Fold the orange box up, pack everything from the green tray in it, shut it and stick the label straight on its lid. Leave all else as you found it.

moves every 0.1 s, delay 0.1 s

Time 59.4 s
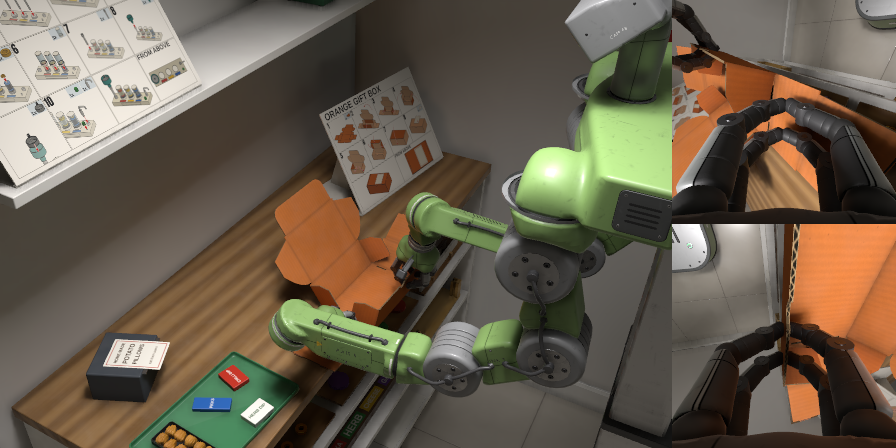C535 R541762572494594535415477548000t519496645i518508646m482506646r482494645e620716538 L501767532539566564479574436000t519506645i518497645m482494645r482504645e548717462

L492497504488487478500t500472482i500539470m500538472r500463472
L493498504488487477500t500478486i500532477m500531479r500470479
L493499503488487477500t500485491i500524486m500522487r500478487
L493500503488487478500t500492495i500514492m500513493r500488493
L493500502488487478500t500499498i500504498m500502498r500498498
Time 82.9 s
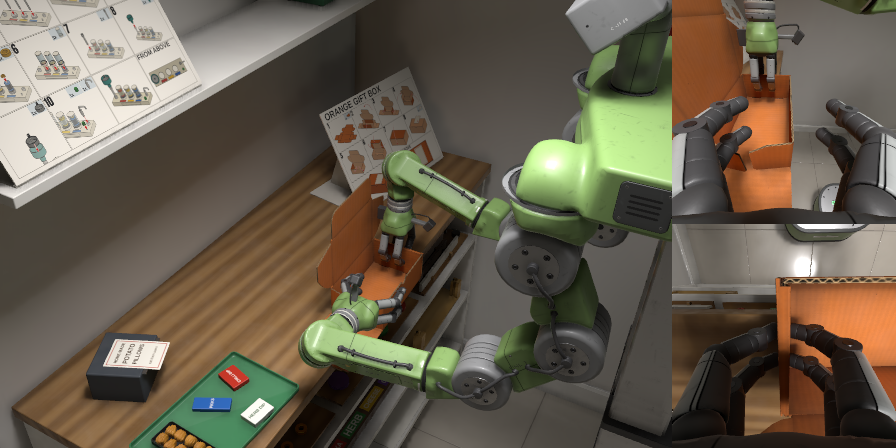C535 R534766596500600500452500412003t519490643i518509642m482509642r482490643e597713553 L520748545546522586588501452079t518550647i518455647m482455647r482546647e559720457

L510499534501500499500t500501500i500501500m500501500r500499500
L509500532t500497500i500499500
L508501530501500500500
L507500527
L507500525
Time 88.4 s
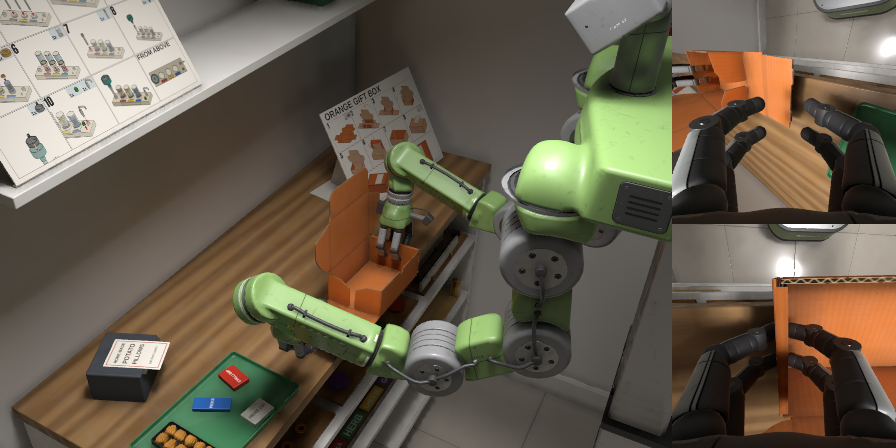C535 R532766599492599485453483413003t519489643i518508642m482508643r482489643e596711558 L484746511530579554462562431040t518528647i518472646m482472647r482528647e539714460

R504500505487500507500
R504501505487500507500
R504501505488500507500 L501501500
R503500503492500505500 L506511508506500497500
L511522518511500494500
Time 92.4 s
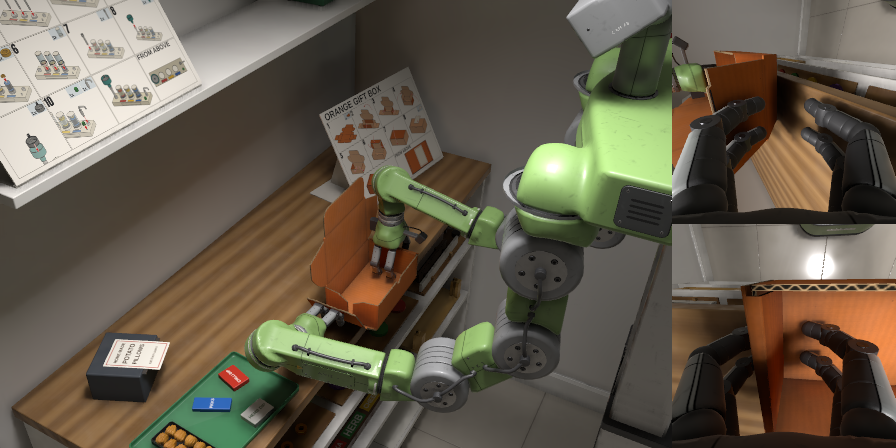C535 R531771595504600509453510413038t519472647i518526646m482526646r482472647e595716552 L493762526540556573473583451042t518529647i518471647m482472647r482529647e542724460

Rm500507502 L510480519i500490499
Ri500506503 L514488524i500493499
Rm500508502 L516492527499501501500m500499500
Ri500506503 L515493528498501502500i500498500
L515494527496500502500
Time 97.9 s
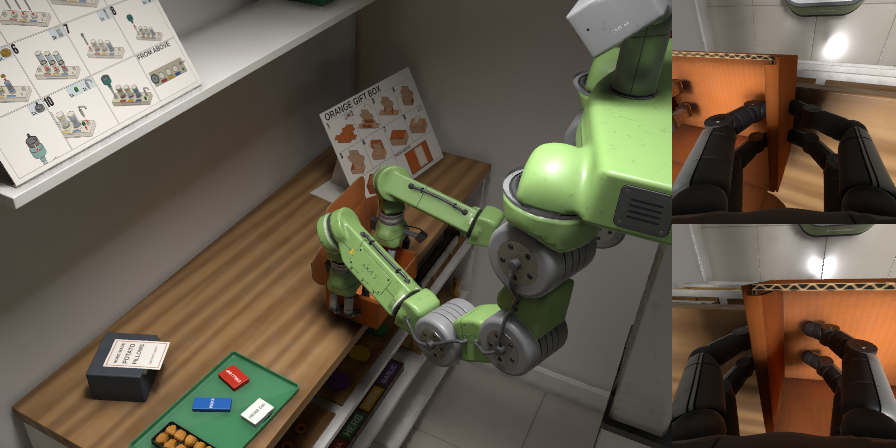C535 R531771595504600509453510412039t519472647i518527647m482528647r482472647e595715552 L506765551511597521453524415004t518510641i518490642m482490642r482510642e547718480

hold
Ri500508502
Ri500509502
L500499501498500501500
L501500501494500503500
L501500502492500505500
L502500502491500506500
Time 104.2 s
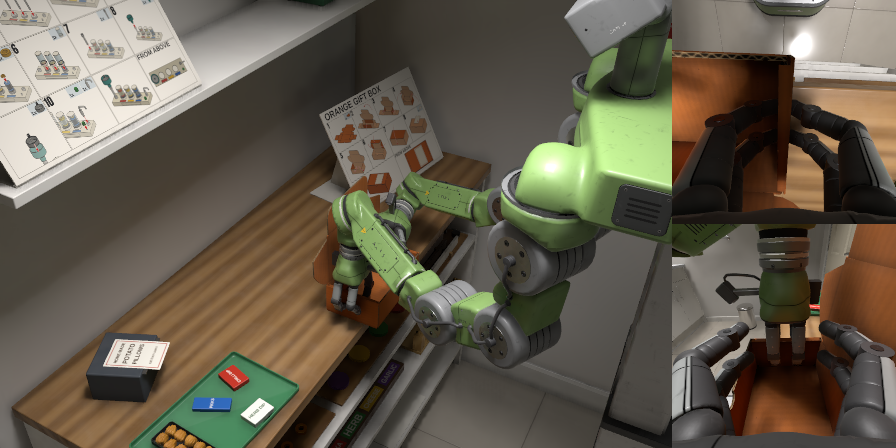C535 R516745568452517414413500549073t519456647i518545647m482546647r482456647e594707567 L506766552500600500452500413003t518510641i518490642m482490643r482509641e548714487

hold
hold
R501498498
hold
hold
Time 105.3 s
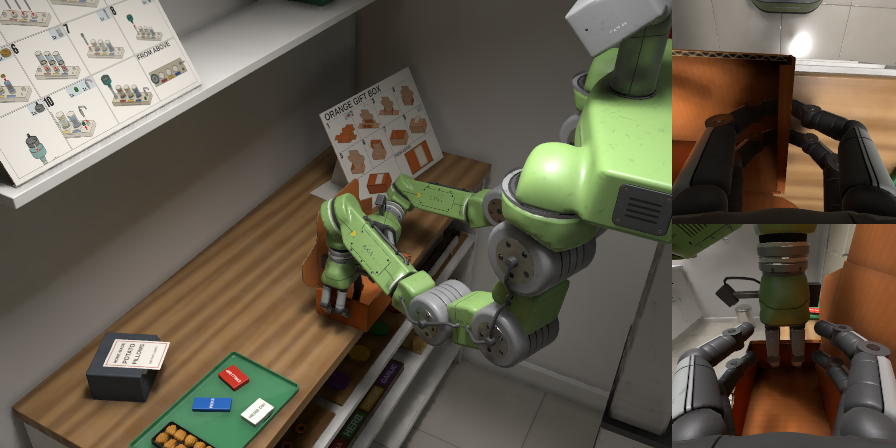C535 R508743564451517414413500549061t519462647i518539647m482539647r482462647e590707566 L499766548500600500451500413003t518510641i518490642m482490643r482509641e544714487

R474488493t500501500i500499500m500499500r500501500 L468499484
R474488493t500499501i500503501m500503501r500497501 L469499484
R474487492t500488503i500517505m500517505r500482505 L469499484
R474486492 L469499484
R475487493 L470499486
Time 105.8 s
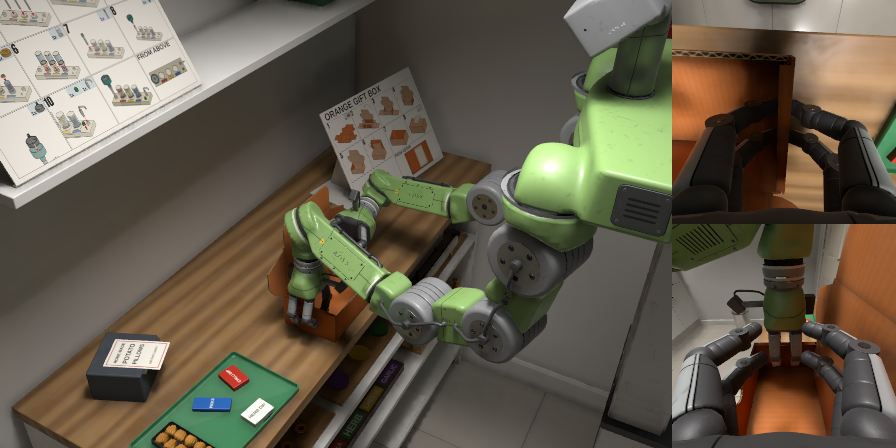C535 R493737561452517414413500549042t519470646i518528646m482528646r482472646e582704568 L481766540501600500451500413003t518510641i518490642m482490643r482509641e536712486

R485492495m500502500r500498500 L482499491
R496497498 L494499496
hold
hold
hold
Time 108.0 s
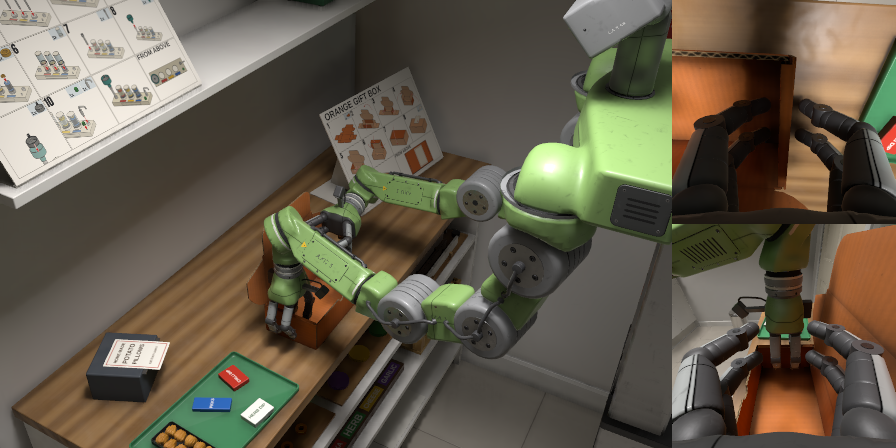C535 R486734559451517414413500550049t519467646i518532647m482533647r482467646e577702569 L473766536500600500451500413030t518523645i518477646m482476646r482522645e531710486

hold
Lr500502500
Li500499500
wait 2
L501497500
L502491500
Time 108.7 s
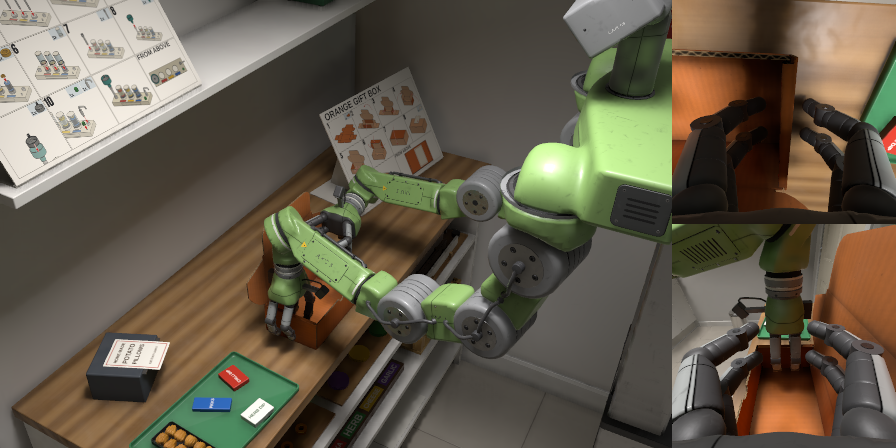C535 R486734559451517414413500550049t519467646i518532647m482533647r482467646e577702569 L473766536500600500451500413037t518526646i518473647m482474647r482527647e531710486

L502484501
L502479500
L501474499
L501470499
L501475499
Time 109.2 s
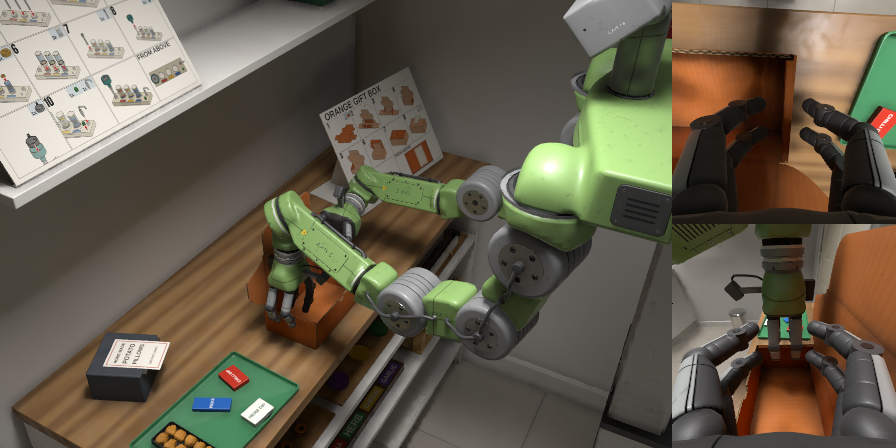C535 R486734559451517414413500550049t519467646i518532647m482533647r482467646e577702569 L473755537500600500451500413037t518526646i518473647m482474647r482527647e531707486

L501488499
hold
L500499499
hold
hold
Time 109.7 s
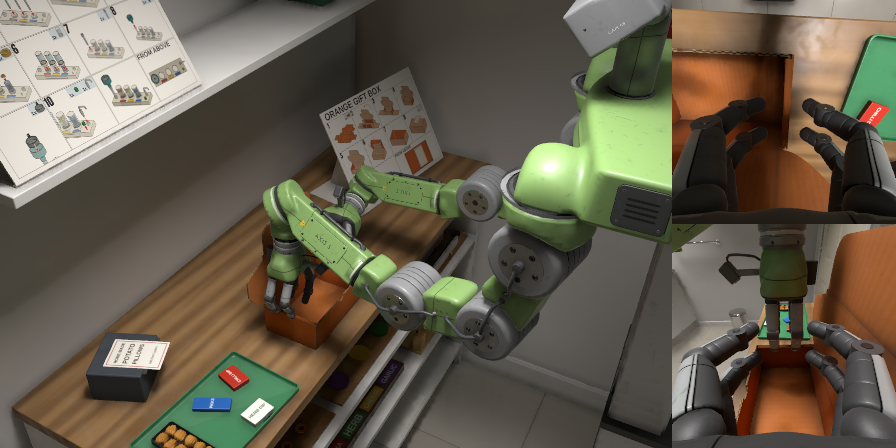C535 R486734559451517414413500550049t519467646i518532647m482533647r482467646e577702569 L473751537500600500451500413037t518526646i518473647m482474647r482527647e530704487

R513501498506494508500t500502500i500497500m500497500r500503500 L498499494502502502500t500503500i500497500m500497500r500503500
R524503498511488516500t500508500i500492500m500492500r500508500 L495499490503504503500t500506500i500495500m500494500r500505500
R524503502513484519500t500511500i500488500m500488500r500512500 L495499489503504504500t500505500m500495500r500505500
R519503508514482519500t500505500i500496500m500496500r500504500 L495498490503504504500
R513502513514481519500t500508498i500487497m500487497r500513497 L495499491502504503500
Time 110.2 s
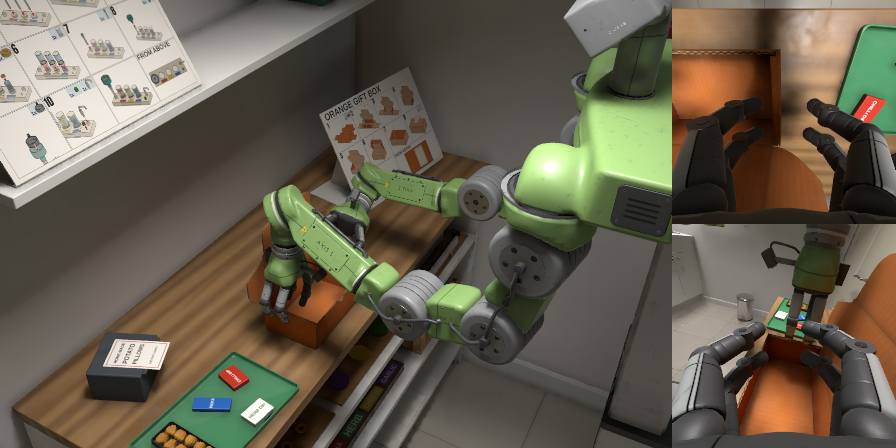C535 R495736560463521410409474531033t519475646i518524647m482525647r482475647e578703570 L471750533495600504447501415047t518532646i518469647m482469647r482531647e532706484

R509502515514480519500t500501500i500498500m500498500r500502500 L495499492502503503500
R507502517515479518500t500504499i500494498m500494498r500506498 L496500492502503503500
R506501518515479517500t500514495i500480492m500480492r500520492 L496499492502503503500
R504500519515479516500t500500501i500500501m500500501r500499501 L497499492502503502500
R503500519515479516500t500507498i500489497m500489497r500511497 L497499492502502502500
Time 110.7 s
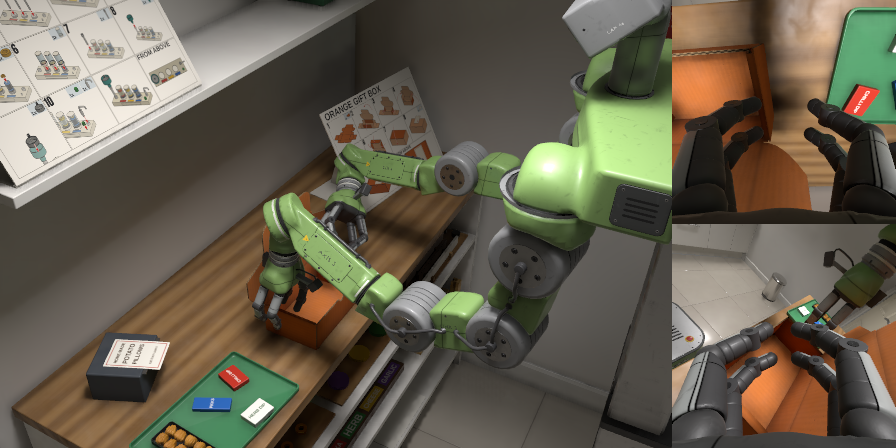C535 R499738569488537408421441487008t519486643i518510642m482510642r482489642e566694580 L468750530491599508442501419048t518532646i518468647m482468647r482532647e533710480

R503500519515479516500t500493504i500512505m500511505r500489505 L496499492502502502500
R502500520515479516500t500496502 L497499492502503502500
R501499519514480514500i500510503 L497499493502503502500
R503498517513482513500e485472506 L497499494502502502500e499511498
R504498516513481514500m500502500e491473502 L497499494502502503500
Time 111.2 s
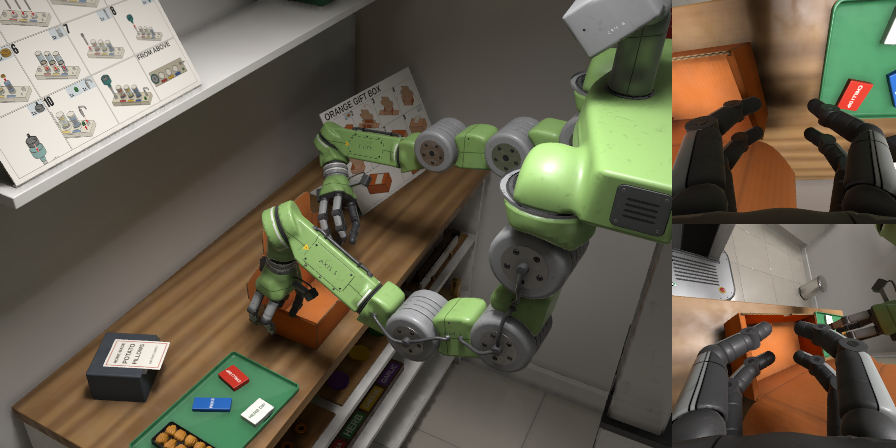C535 R500739581508559419453431445023t519480647i518519647m482519647r482481647e555683586 L466750526487598512438502422048t518532646i518468647m482468647r482532647e534712477

R504499518513479515500 L497499493502502503500
R503498520513478515500e495489498 L498499493502503502500
R502498521513478514500e497492496 L498499493502503502500
R503497520513478514500 L497499493502502502500
R505497520513477515500 L496499493501502502500
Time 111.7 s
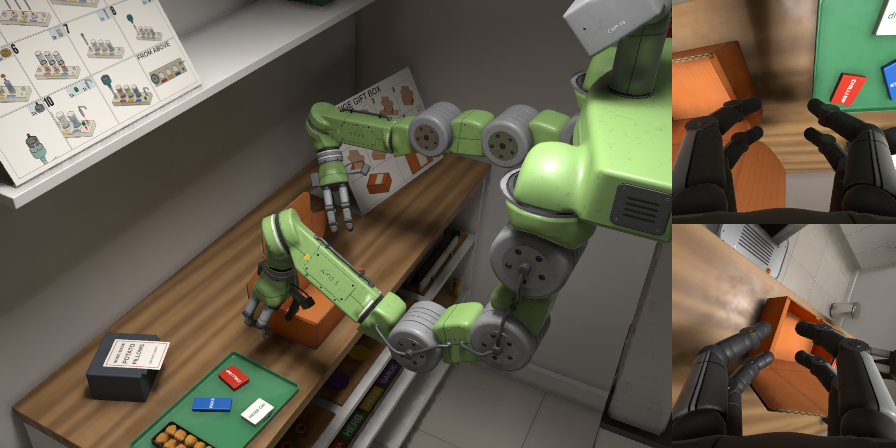C535 R501740593517579441499440420024t519480647i518520647m482520647r482480647e552674587 L464750523484597517434502425048t518532646i518468647m482468647r482532647e535716474

R507495520513477515500 L496499493502503503500
R508494519513477515500 L497499492502503503500
R509492519512477515500 L497499491502503503500
R511490519511476514500 L496498492502503503500
R514486519511476514500 L495499491502503503500
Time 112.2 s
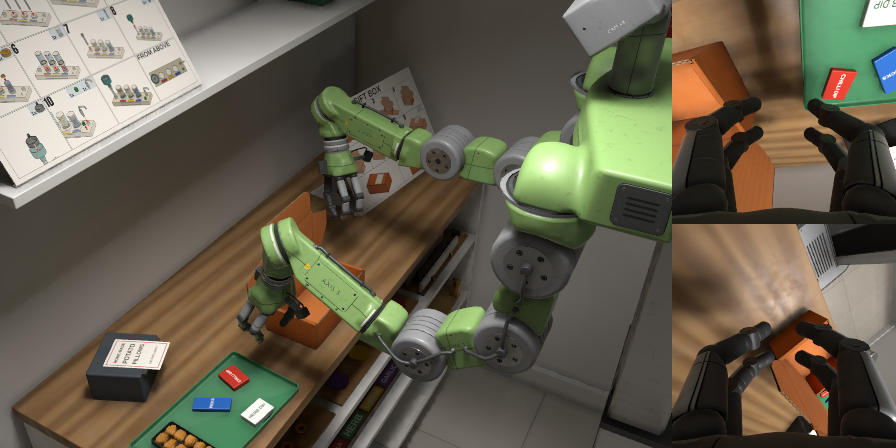C535 R503737606512594468549466420024t519480647i518520647m482520647r482480647e558685581 L461750519480596521430501429048t518532646i518468647m482468647r482532647e536718471

R518483518510475514500 L495499491503503503500
R524475517508475513500 L495499490503504503500
R531466515507475512500 L494498488503504504500
R528469510505480509500 L496499491503503504500
R515484504502491504500e514474495 L499499495e501503497
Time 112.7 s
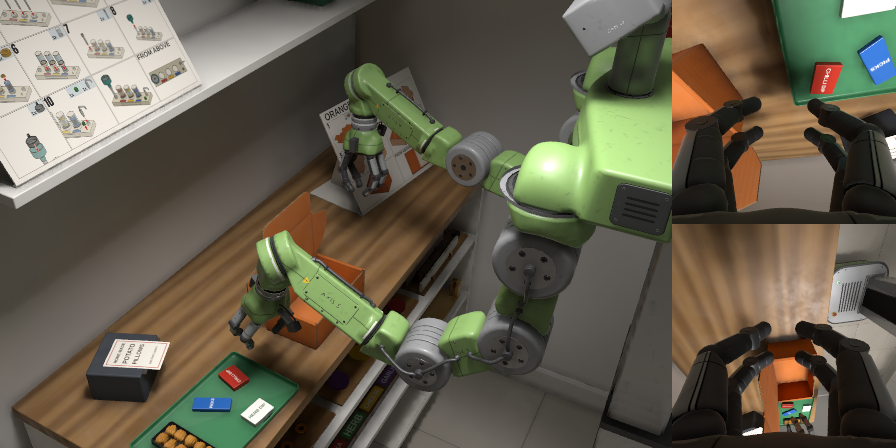C535 R515725616498599486585495447024t519480647i518520647m482520647r482480647e571686577 L457749514476593527425500433048t518532646i518468647m482468647r482532647e537720468

hold
hold
hold
hold
hold
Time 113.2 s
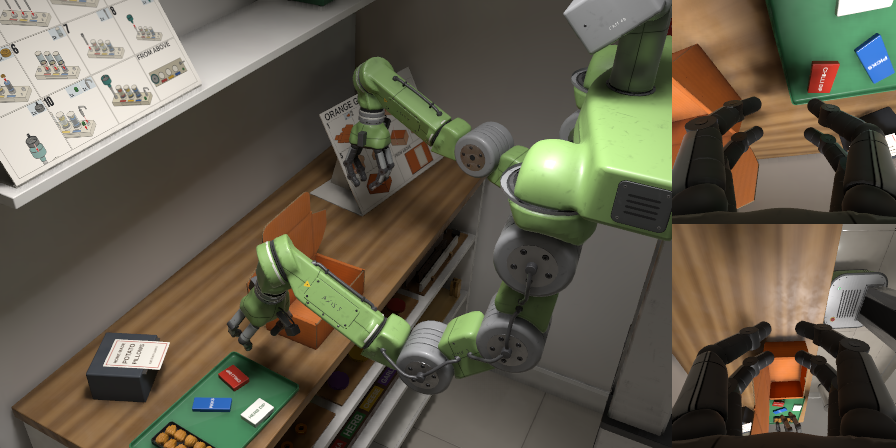C535 R516723617497599486587496451024t519480647i518520647m482520647r482480647e575680576 L457749514475593528425500434048t518532646i518468647m482468647r482532647e538721467

R502497498
hold
R501499499
hold
hold
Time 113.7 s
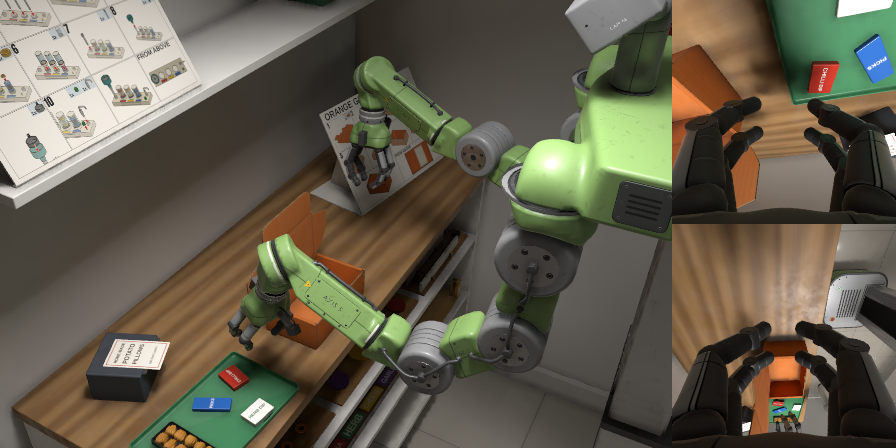C535 R517723617497599486587496451024t519480647i518520647m482520647r482480647e575680576 L457749514475593528425500434048t518532646i518468647m482468647r482532647e538721467

B501501500
B505508500
B513520499
B520530498
B520531499
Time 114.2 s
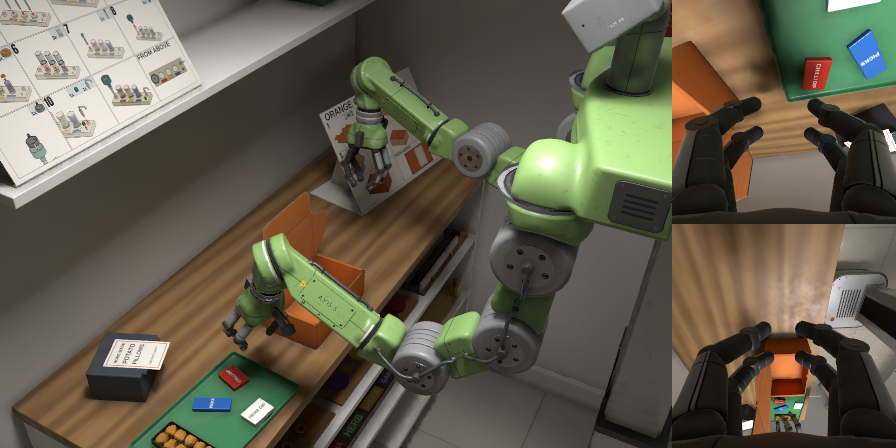C535 R513723615496599486587497451024t519480647i518520647m482520647r482480647e571680574 L453748512474593528425499434048t518532646i518468647m482468647r482532647e534721465

B515523500
hold
hold
hold
hold
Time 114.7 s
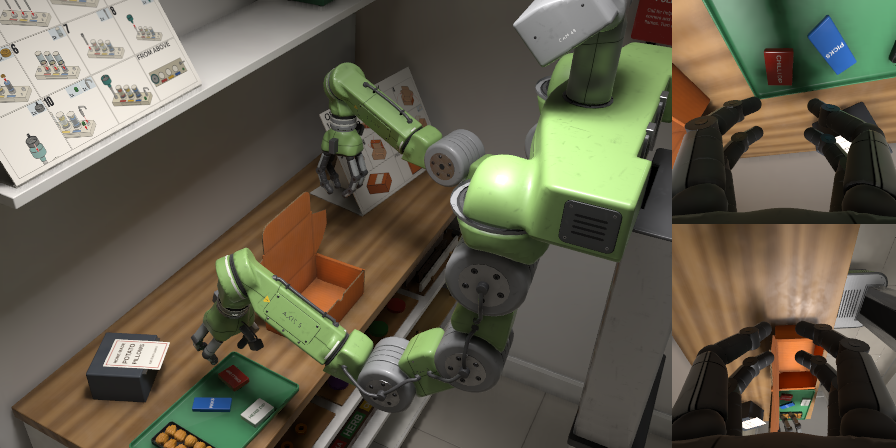C535 R502723609497599487587496451024t519480647i518520647m482520647r482480647e562680568 L442750506476593529425500434048t518532646i518468647m482468647r482532647e524721459

hold
hold
hold
hold
hold
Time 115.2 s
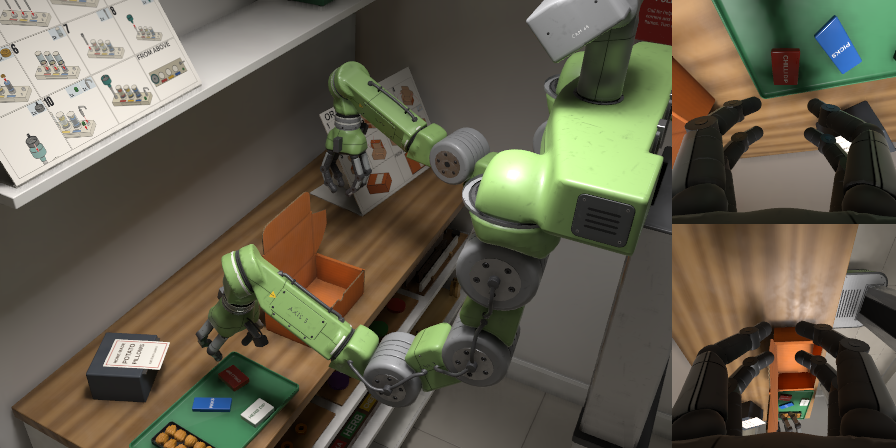C535 R502723609497599487587496451024t519480647i518520647m482520647r482480647e562680569 L442750507476593528425500434048t518532646i518468647m482468647r482532647e524721460

hold
R504499501 L502517503500499501500
L498537504500498500500
L497540503500498500500
L497533501500498501500
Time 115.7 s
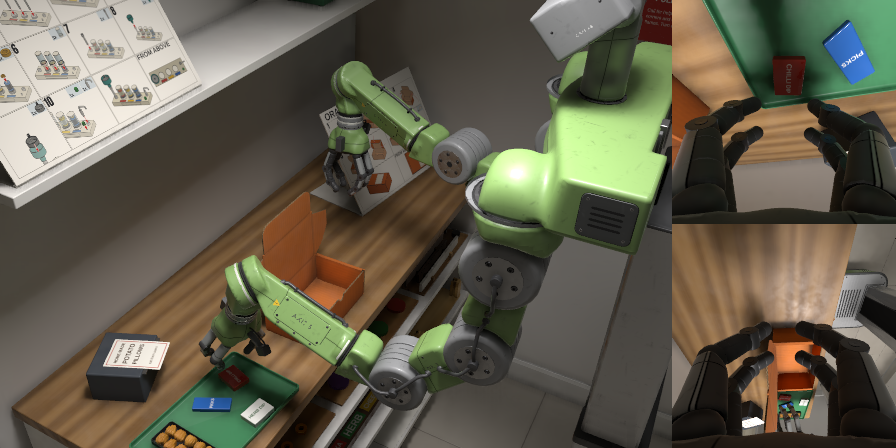C535 R504723610496599486587496451024t519480647i518520647m482520647r482480647e562680569 L443759508475593528426500433048t518532646i518468647m482468647r482532647e525723459

R500499498 L499526500
L501518500
L502508499
L502502499
hold
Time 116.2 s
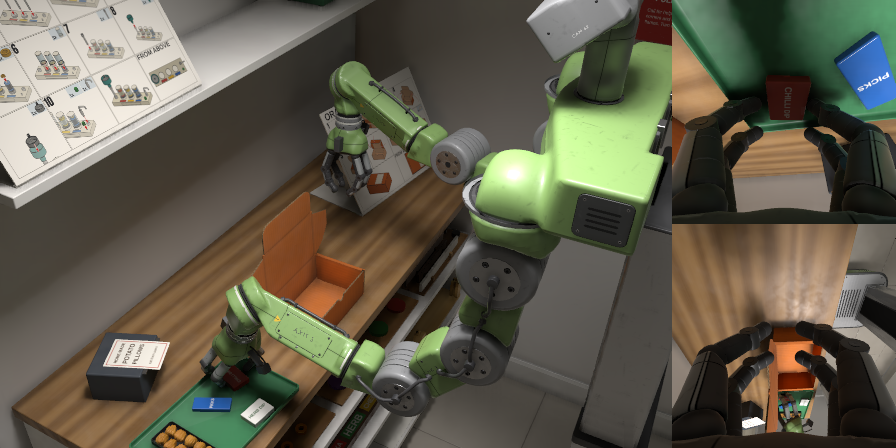C535 R503723610497599486587496451024t519480647i518520647m482520647r482480647e562680569 L442769509474593527427499432048t518532646i518468647m482468647r482532647e527725459

hold
hold
hold
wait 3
Lt500495500i500505500m500505500r500495500
hold
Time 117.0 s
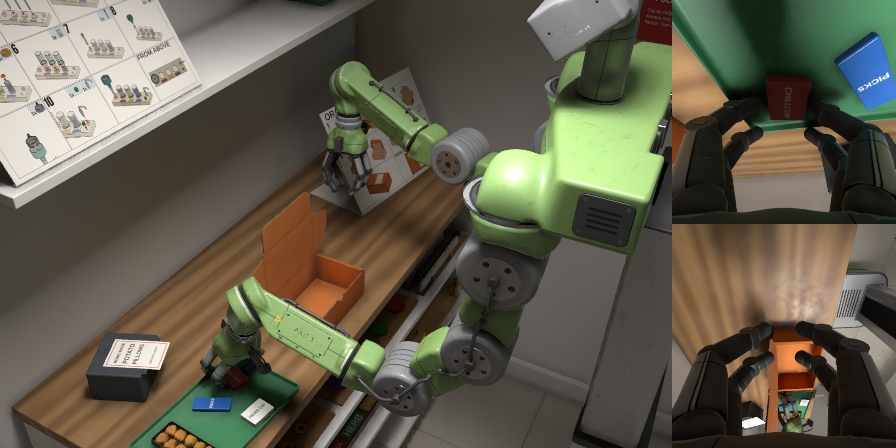C535 R503723610497599486587496451024t519480647i518520647m482520647r482480647e562680569 L442769509474593527427499432048t518532646i518468646m482468647r482532647e527725459

Lm500505500r500495500
Lt500496500i500505500m500505500r500495500
Li500504499m500504499r500496499
Lt500495499i500508498m500508498r500493498
L500500499t500497499i500506499m500505499r500496499
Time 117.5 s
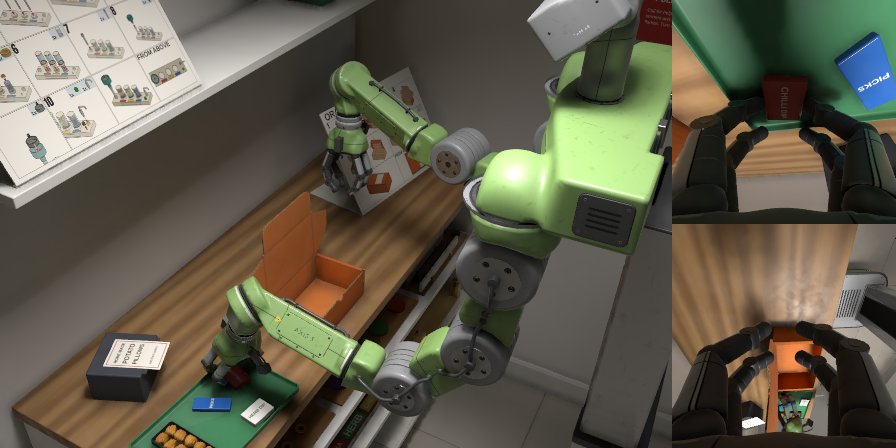C535 R503723610497599486587496451024t519480647i518520647m482520647r482480647e562680569 L442769509474593527427499432038t518526647i518473647m482475647r482525646e527725459

Lt500495499i500507499m500504499r500496499
hold
Lm500502500r500498500
L501493499m500501500
L501482499
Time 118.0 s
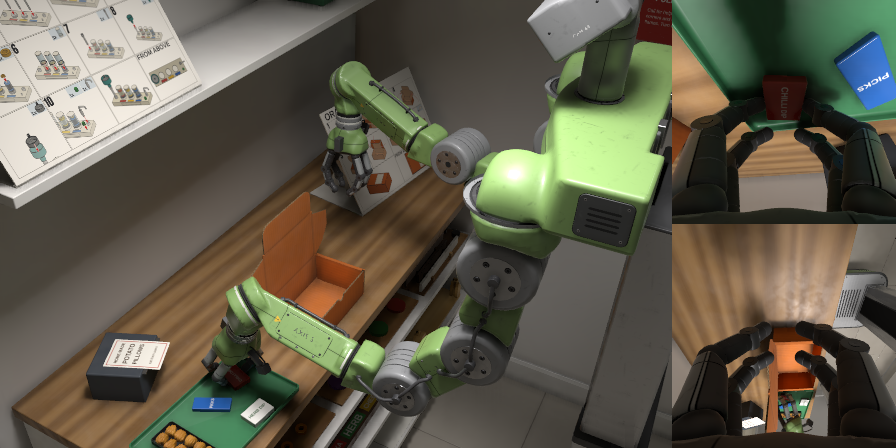C535 R503723610497599486587496451024t519480647i518520647m482520647r482480647e562680569 L442769509474593527427499432036t518526647i518474647m482481645r482520645e527725459

L508473505500497500500
L521469516500492500500t500496499i500506499m500499500r500501500
L530469525500490499500
L534471532500491499500
L534477535500493500500i500507498m500501500r500499500
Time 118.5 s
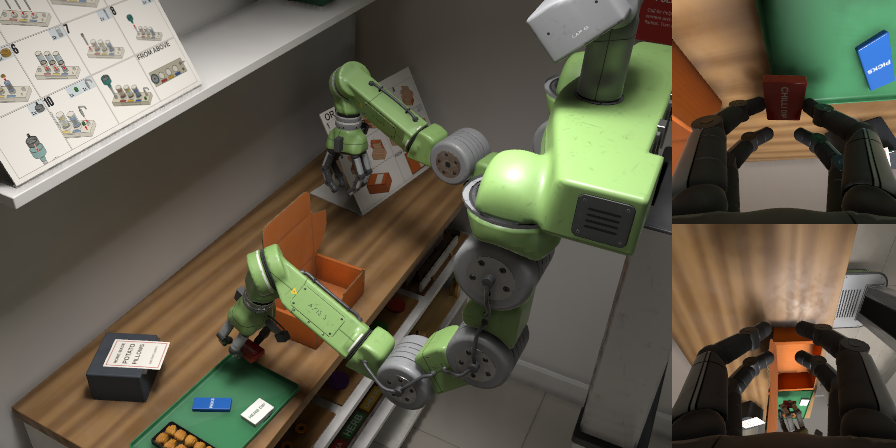C535 R503723610497599486587496451024t519480647i518520647m482520647r482480647e562680569 L451755516471593524435500424036t518526647i518474647m482481645r482520645e530724461

L531483535500494500500t500495499i500508498m500502500r500498500
L529488533500495499500m500501500r500499500
L528490534501496499500t500496499i500506499m500499500r500501500
L528493534501497500500
L528495535500497500500
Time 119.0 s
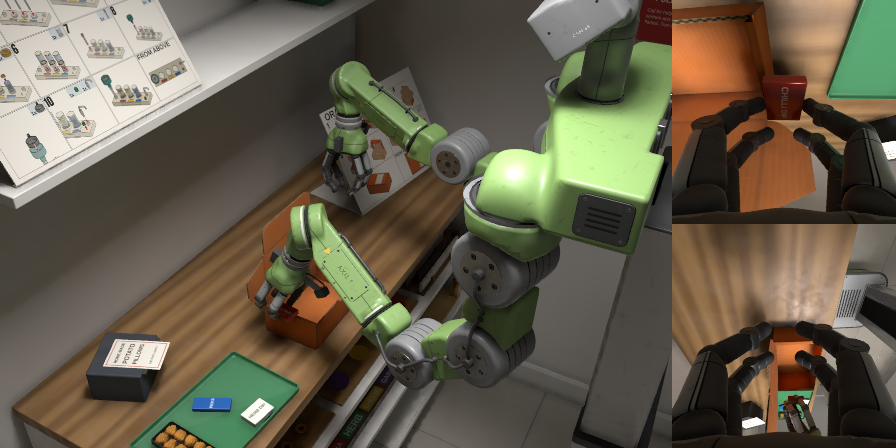C535 R503723610497599486587496451024t519480647i518520647m482520647r482480647e562680569 L467747536469593521443500418036t518526647i518474647m482481645r482519645e534721469

L529497537500497500500
L531498541501497500500
L534501545501497499500
L536503549500497499500
L529502539500497500500
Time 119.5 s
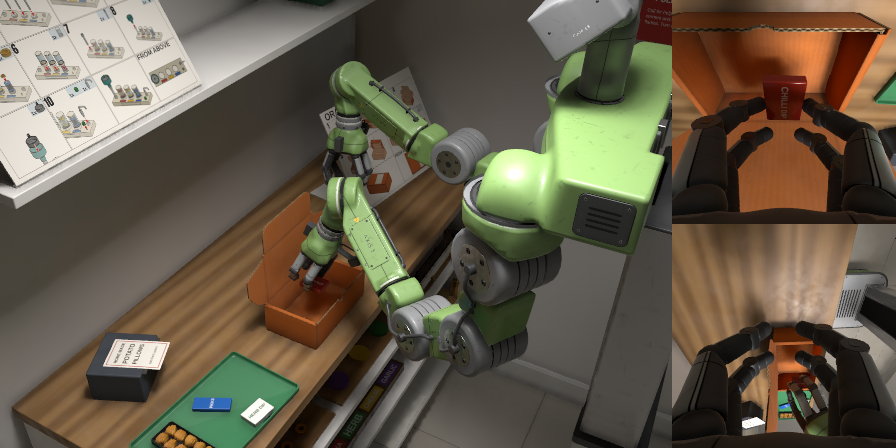C535 R503723610497599486587496451024t519480647i518520647m482520647r482480647e562680569 L483747558468593519448499414036t518526647i518474647m482480645r482520645e537717480

L515500518
Li500507498m500501500r500499500
Li500506498r500500501
Le499505500
hold
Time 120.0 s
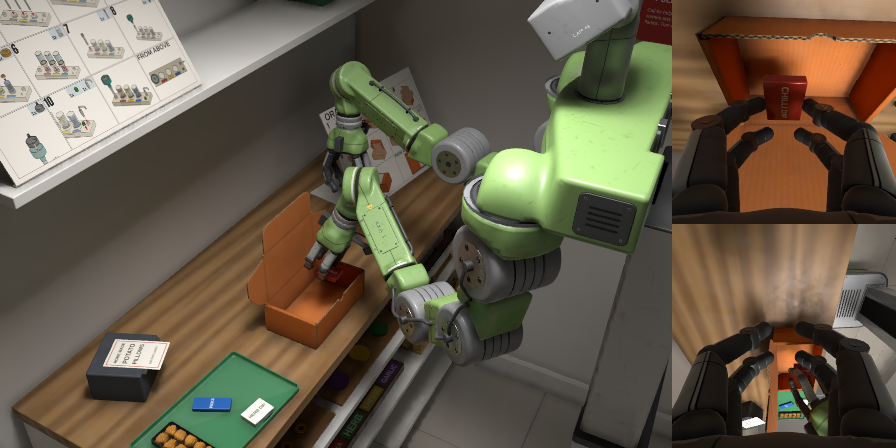C535 R503723610497599486587496451024t519480647i518520647m482520647r482480647e562680569 L489748566467593518450499413036t518526647i518474646m482481645r482520646e539714487

Li500506499m500499500r500500499
hold
L499510499
L495530500
L493542500
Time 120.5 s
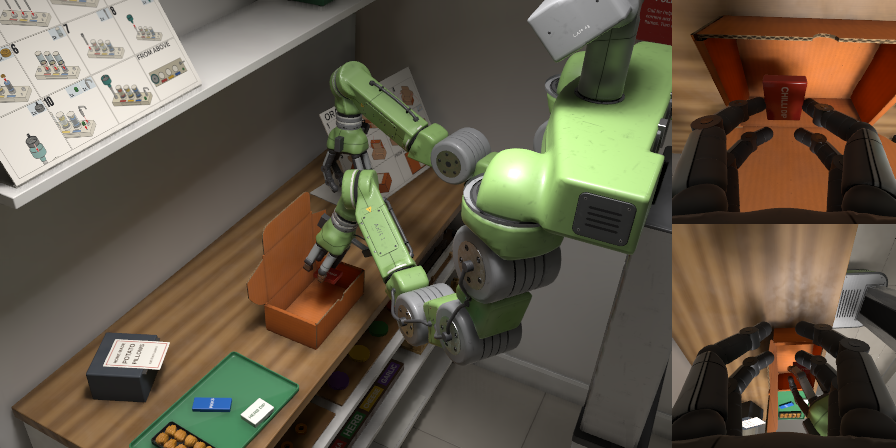C535 R503723610497599486587496451024t519480647i518520647m482520647r482480647e562680569 L489751567467593518450499413036t518526647i518474647m482480645r482520645e538715487

L494541500501500499500
L497533500t500495499i500507499m500502500r500499500
L499525499t500494498i500508498m500503499r500498500
L500515498t500493498i500509497m500504499r500497499
Lt500495499i500508498m500501500r500499500
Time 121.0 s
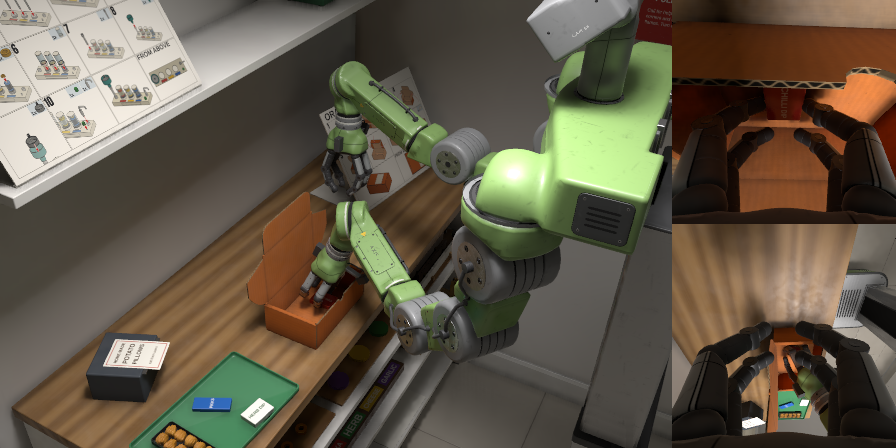C535 R503723610497599486587496451024t519480647i518520647m482520647r482480647e562680569 L486770567468593518450500413036t518525646i518474647m482482645r482519645e538718485

Lt500496499i500506499m500498501r500501501
Lm500498501r500501501
Lt500495499i500507499m500499500
Lt500498500i500504500
Lt500501500i500501500m500501500
L501502498i500499500m500499500r500501500
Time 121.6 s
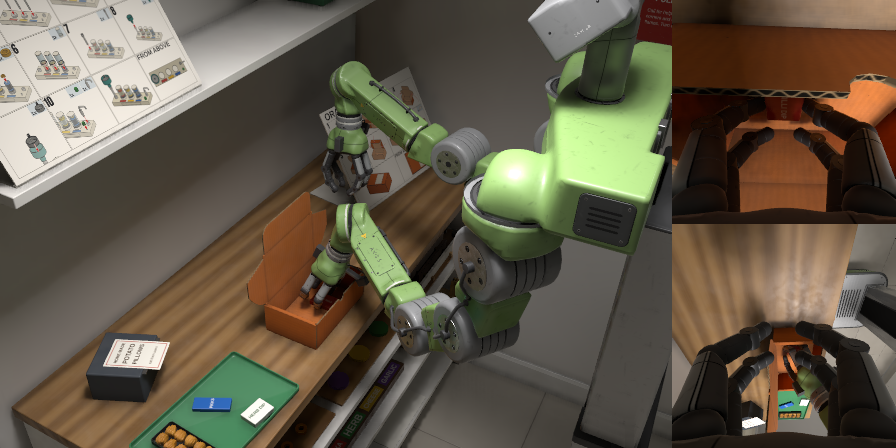C535 R503723610497599486587496451024t519480647i518520647m482520647r482480647e562680569 L486770567468593519450500413036t518525647i518474646m482482645r482519645e538719485

Lt500502500i500498500r500502500
Lt500502500i500497500m500497500r500503500
Lt500503500i500496500m500497500r500503500
Lt500506500i500493500m500491500r500508500
Lt500507501i500492501m500491501r500508501
Lt501507501i500492501m500492501r500507501
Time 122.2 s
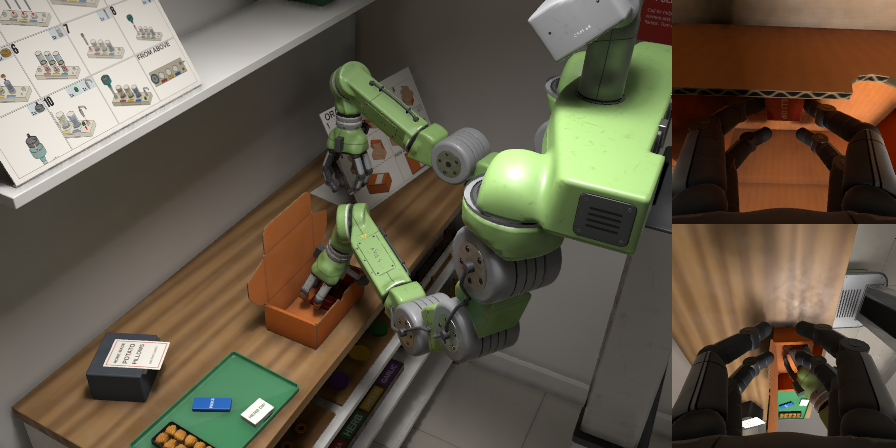C535 R503723610497599486587496451024t519480647i518520647m482520647r482480647e562680569 L486770567468593519450500413041t518528646i518472646m482478645r482523646e538719485

Li500493501m500495501r500504501
Lt501505500
hold
L500492498t500501500i500500501r500501500
L501476497t500497500i500504500m500504500r500497500
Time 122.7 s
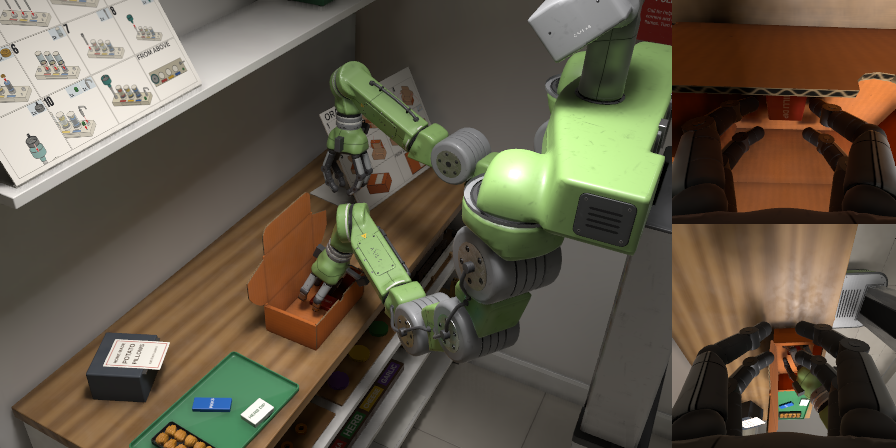C535 R503723610497599486587496451024t519480647i518520647m482520647r482480647e562680569 L486770567468593519450500413053t519534646i518466646m482470646r482530647e538719485

L503457497t500489498i500515497m500513497r500487497
L506445496t500482496i500525493m500523493r500477493
L505452496t500499500i500503500m500499500r500501500
L503475497t500506502i500492503m500488503r500512503
Li500486504r500516504
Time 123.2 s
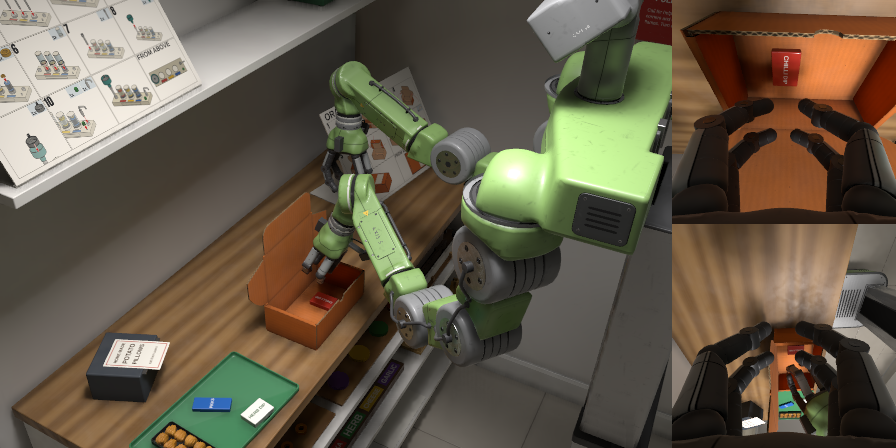C535 R503723610497599486587496451024t519480647i518520647m482520647r482480647e562680569 L488750566468593519450501413023t519521644i518483643m482485642r482515643e538715486

hold
Li500497500m500497500
L493499486500501500500t500504500i500495500m500495500r500505500e498506493
L481499464500502500500t500509500i500491500m500491500r500509500e496513478
L474499449500502500500e495514469
